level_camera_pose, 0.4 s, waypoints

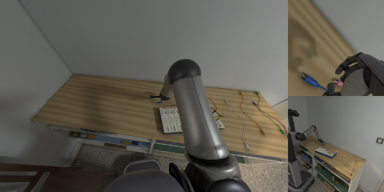R 144 625 454, 0 100 0, 29 0 96, 12, tips 14 22 90, 14 57 90, 6 36 62, -8 34 55. Base. Head -8 52. Camera 674, 0 79 61, 100 0 0
R536656364500600500529500596012t500500500i500500500m500500500r500500500 B500500500 E500500

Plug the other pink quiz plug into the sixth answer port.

R555653371500600500482500598013t500500501i499501501
